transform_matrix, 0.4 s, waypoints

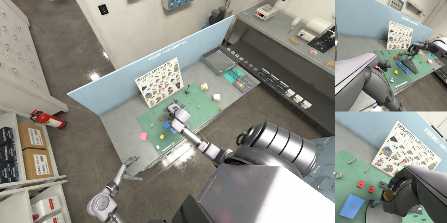R 408 -319 144, 4 -1 -100, 93 -36 4, 35, tips 15 22 124, 23 73 125, 5 72 125, -11 40 66, -27 38 59. L 298 93 244, -50 -67 -55, -86 47 21, 96, tips 15 12 123, 26 -105 124, 5 -106 125, -16 -106 122, -40 -102 103. Base. Head -48 66. Camera 200 -44 962, 27 -30 -91, -74 -67 0
right matrix: 0.361 0.932 0.038 0.408 0.933 -0.360 -0.015 -0.319 0.000 0.040 -0.999 0.144; gripper: 0.035; thumb: 0.015 0.022 0.124; index: 0.023 0.073 0.125; middle: 0.005 0.072 0.125; ring: -0.011 0.040 0.066; little: -0.027 0.038 0.059
left matrix: -0.118 -0.857 -0.502 0.298 -0.577 0.471 -0.667 0.093 0.808 0.211 -0.550 0.244; gripper: 0.096; thumb: 0.015 0.012 0.123; index: 0.026 -0.105 0.124; middle: 0.005 -0.106 0.125; ring: -0.016 -0.106 0.122; little: -0.040 -0.102 0.103
base: 0.000 0.000 0.000
head: -0.837 1.152

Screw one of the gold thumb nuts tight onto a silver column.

right matrix: 0.363 0.931 0.038 0.407 0.932 -0.363 -0.014 -0.319 0.001 0.040 -0.999 0.144; gripper: 0.019; thumb: 0.015 0.031 0.124; index: 0.022 0.062 0.125; middle: 0.005 0.062 0.125; ring: -0.012 0.040 0.065
